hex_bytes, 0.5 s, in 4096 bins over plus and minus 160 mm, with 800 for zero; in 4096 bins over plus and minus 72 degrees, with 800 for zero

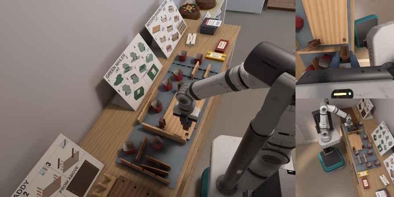R 57 860 491, -1 100 -1, 90 0 -43, 28. Base. Camera 1033, -12 79 61, 99 15 0

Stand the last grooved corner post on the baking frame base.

8837FAAFA809804817DBC800800800
